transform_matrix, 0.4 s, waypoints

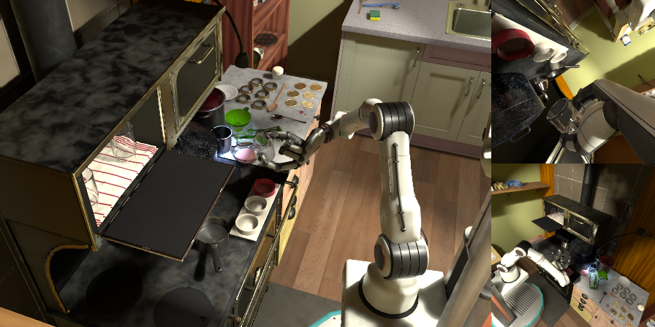R 469 -385 985, 97 10 21, -2 93 -37, 60, tips 22 26 176, 34 108 178, 9 108 178, -14 61 79, -31 59 72. Base. Camera 323 899 2056, 12 -74 -66, -99 -17 0
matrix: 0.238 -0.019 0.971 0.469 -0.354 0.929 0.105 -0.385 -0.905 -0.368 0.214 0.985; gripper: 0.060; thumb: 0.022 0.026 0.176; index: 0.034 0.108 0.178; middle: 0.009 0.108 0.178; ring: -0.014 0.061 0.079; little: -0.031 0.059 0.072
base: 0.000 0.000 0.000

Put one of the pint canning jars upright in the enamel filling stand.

matrix: 0.308 0.083 0.948 0.455 -0.123 0.991 -0.047 -0.409 -0.943 -0.102 0.315 0.937; gripper: 0.046; thumb: 0.023 0.056 0.169; index: 0.032 0.093 0.175; middle: 0.009 0.093 0.174; ring: -0.015 0.061 0.080; little: -0.030 0.059 0.073
